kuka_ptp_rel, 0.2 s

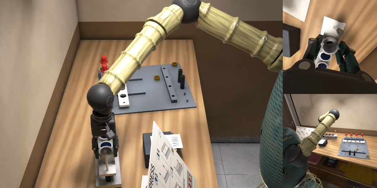R joints 115 0 66 85 -62 -70 137, 698 245 121, -1 0 -100, 88 47 0, 51. Torso joints 588. Base. Camera 200 1129 1088, 31 -75 -59, -93 -37 -2

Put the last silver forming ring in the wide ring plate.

PTP_REL {A1 -0.20, A2 -0.16, A3 -0.35, A4 -0.09, A5 -0.05, A6 0.39, A7 -0.06}
GRIP(41.2)
